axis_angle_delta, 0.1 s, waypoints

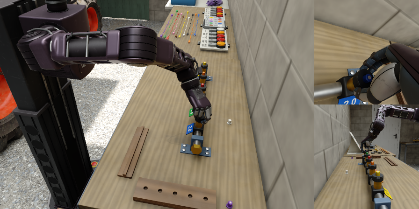R 550 -46 952, 0 0 -100, 75 -66 0, 27, tips 12 19 104, 20 58 105, 5 59 105, -8 33 50, -18 33 45. Base. Camera 532 -716 1495, -16 78 -60, 98 21 0

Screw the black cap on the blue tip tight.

position: -0.1 0.0 0.0; rotation: -0.01 0.00 -1.00 26.9; gripper: 1.3; thumb: 0.1 0.8 -0.1; index: -0.1 -0.5 -0.1; middle: 0.0 -0.4 -0.2; ring: 0.0 0.0 0.0; little: 0.0 0.0 0.0
base: 0.0 0.0 0.0
